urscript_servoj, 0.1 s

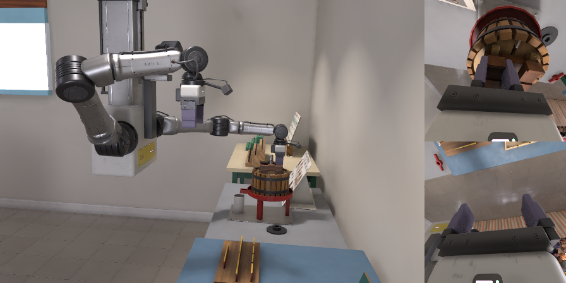R joints -1 125 19 102 129 -97 21, 381 -441 615, 0 0 -100, 0 -100 0, 94. L joints 84 44 -86 42 84 -87 0, 654 519 287, -1 5 -100, 2 -100 -5, 29. Torso joints 386. Base. Camera 604 -1496 749, -15 97 -18, 99 16 2
servoj([-0.0141, 2.1904, 0.3307, 1.7850, 2.2462, -1.6929, 0.3680]) # right
rq_move(0) # right
servoj([1.4698, 0.7637, -1.4941, 0.7370, 1.4715, -1.5256, -0.0082]) # left
rq_move(175) # left
set_torso([0.386])
set_base([0.000, 0.000, 0.0000])

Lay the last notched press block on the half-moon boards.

servoj([1.4619, 0.7559, -1.4739, 0.6952, 1.4989, -1.5276, -0.0445]) # left
rq_move(202) # left
set_base([0.000, 0.000, 0.0002])
